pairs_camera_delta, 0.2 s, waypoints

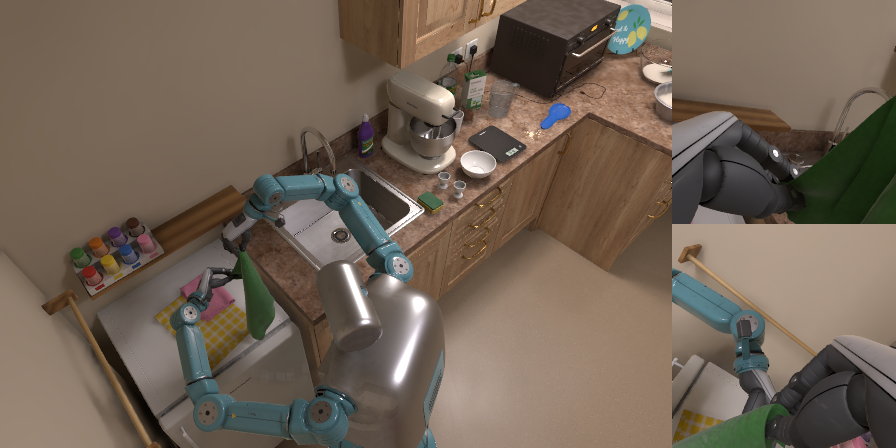R -289 83 1418, -8 72 69, -89 26 -38, 0, tips 13 40 124, 21 48 125, 5 48 126. L -330 164 1546, 76 -10 64, 50 72 -49, 0, tips 16 -43 125, 25 -50 126, 4 -51 125. Base. Camera 2399, -6 -66 -75

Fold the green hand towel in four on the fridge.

R: position x=+4 y=-1 z=+5 rotation rx=+0.6 ry=+4.9 rz=+5.3 thumb thumb_x=+5 thumb_y=+20 thumb_z=-8 index index_x=-2 index_y=-13 index_z=-6 middle middle_x=+0 middle_y=-8 middle_z=-5 | L: position x=-10 y=+5 z=-10 rotation rx=-2.9 ry=-3.4 rz=-0.3 thumb thumb_x=+1 thumb_y=-22 thumb_z=-9 index index_x=-5 index_y=+15 index_z=-7 middle middle_x=+1 middle_y=+6 middle_z=-3 | base forward=+0 left=+0 turn_left=+0.0
